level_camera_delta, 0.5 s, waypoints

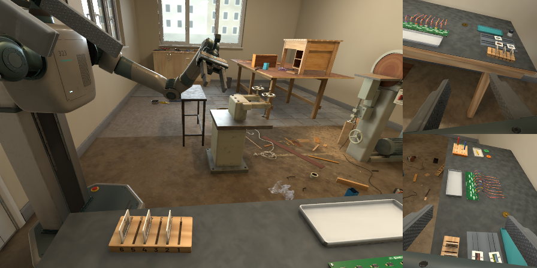R -139 8 254, 84 54 -7, -3 -9 -100, 128. L 57 155 731, 6 47 -88, -92 -32 -23, 69. Camera 1180, 1 44 90, 100 -3 0

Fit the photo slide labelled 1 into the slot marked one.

R500500500500500500500 L444521377508509490474
